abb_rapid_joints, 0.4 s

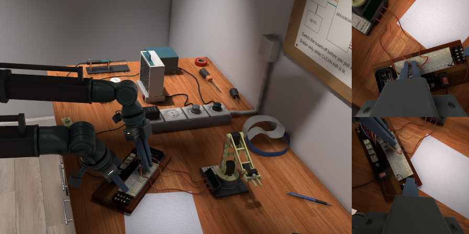R joints 8 115 120 13 -63 -28, 793 -231 819, 47 13 -87, 29 -96 1, 0. L joints -16 210 210 13 -72 -39, 892 -132 805, 23 -29 -93, -80 -59 -1, 7. Torso joints 538. Camera 585 -1073 1619, 32 78 -54, 94 -32 9
T_ROB_R: MoveAbsJ [8.3,115.1,120.4,12.7,-63.2,-28.3], vmax, fine, tool0;
T_ROB_R: g_MoveTo 0.0;
T_ROB_L: MoveAbsJ [-16.5,209.6,209.6,13.1,-72.3,-39.3], vmax, fine, tool0;
T_ROB_L: g_MoveTo 6.6;
Set_torso [538.0];

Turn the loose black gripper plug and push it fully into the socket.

T_ROB_R: MoveAbsJ [11.1,108.2,113.6,25.8,-58.6,-42.8], vmax, fine, tool0;
T_ROB_L: MoveAbsJ [-14.4,194.2,194.2,22.3,-63.6,-44.3], vmax, fine, tool0;
T_ROB_L: g_MoveTo 0.0;
